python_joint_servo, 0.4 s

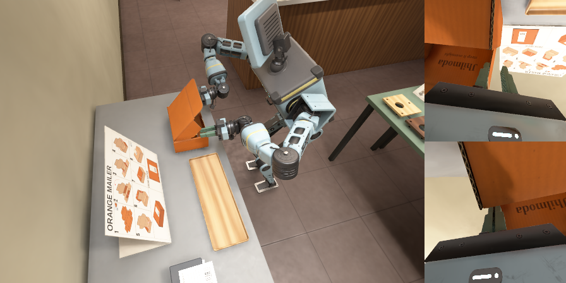R joints 133 30 -117 128 0 -94 114, 579 -110 118, 100 1 -8, -1 100 1, 2. L joints 137 49 -115 138 2 -76 94, 558 157 136, 97 -17 -18, 20 96 17, 26. Torso joints 319. Base. Camera 706 850 1000, -17 -58 -80, -96 27 1
right.servo_j([2.323, 0.525, -2.049, 2.237, -0.002, -1.645, 1.994])
right.gripper.move(0.002)
left.servo_j([2.386, 0.849, -2.009, 2.404, 0.034, -1.320, 1.649])
left.gripper.move(0.026)
torso.move(0.319)
base.move(0.000, 0.000, 0.000)

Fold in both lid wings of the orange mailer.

right.servo_j([2.320, 0.544, -2.057, 2.231, -0.003, -1.662, 2.003])
right.gripper.move(0.001)
left.servo_j([2.611, 0.934, -2.041, 2.302, 0.422, -1.024, 1.258])
left.gripper.move(0.044)
